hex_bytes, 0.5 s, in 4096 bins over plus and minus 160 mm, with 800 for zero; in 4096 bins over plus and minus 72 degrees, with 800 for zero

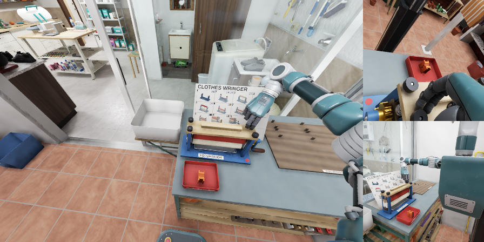R 320 424 386, -2 100 1, -74 0 -67, 28, tips 15 25 124, 24 68 125, 7 68 125, -10 40 66, -22 39 60. Base. Camera 623, 0 72 69, 100 0 0

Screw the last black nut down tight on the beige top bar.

7F98077FB7FC7FE45BB52800800800800800800800800800800800800800800800800800800
